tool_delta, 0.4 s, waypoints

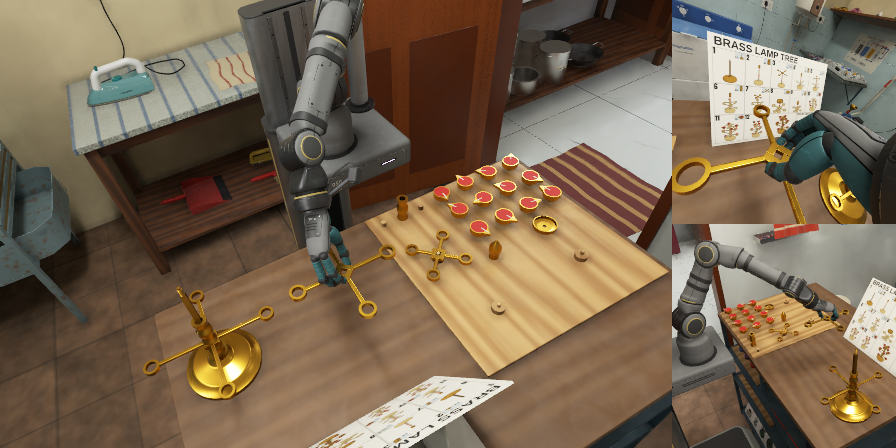R -61 613 488, 39 91 -12, -31 0 -95, 25, tips 13 20 104, 17 58 105, 3 58 105. Base. Camera 830, -9 71 70, 99 12 0

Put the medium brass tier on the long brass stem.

R407576370475500554485t501514496i501490497m500495498 B500500500
